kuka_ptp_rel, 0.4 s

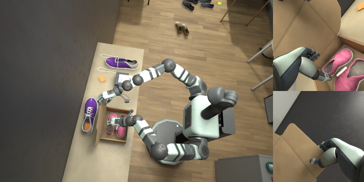R joints 123 15 55 70 15 0 -34, 708 8 1240, 38 41 -83, 82 27 50, 26, tips 13 20 105, 17 58 106, 3 58 105, -10 59 102. L joints 118 15 58 86 54 9 -18, 616 78 1060, 5 0 -100, -100 1 -5, 68, tips 13 1 105, 18 -79 105, 3 -79 105, -11 -80 102. Torso joints 805. Base. Camera 539 381 2364, -3 -40 -91, -99 -13 9

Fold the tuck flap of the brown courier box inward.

R: PTP_REL {A1 -3.64, A2 3.19, A3 -2.00, A4 7.54, A5 -11.81, A6 15.31, A7 -9.65}
R: GRIP(24.9)
L: PTP_REL {A1 8.01, A2 17.13, A3 -2.41, A4 12.63, A5 -9.73, A6 6.96, A7 -11.45}
L: GRIP(69.9)
SET_torso({t1 -1.3})
